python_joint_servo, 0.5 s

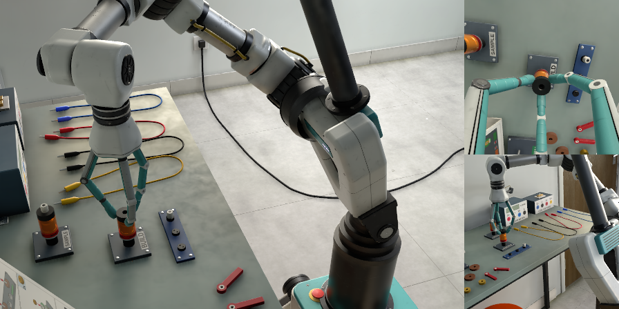R joints 154 12 -113 80 -48 87 82, 586 70 81, 0 0 -100, -92 40 0, 26, tips 0 -19 199, 17 9 199, -17 9 199. Torso joints 95. Camera 668 879 766, -27 -77 -57, -94 33 0
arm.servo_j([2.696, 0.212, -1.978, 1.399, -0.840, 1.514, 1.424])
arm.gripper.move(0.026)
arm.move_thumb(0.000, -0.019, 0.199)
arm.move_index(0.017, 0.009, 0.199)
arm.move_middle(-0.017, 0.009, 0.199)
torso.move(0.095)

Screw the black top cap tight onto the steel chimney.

arm.servo_j([2.728, 0.203, -2.021, 1.402, -0.803, 1.494, 2.483])
arm.gripper.move(0.011)
arm.move_thumb(0.000, -0.008, 0.196)
arm.move_index(0.004, 0.003, 0.195)
arm.move_middle(-0.005, 0.001, 0.195)
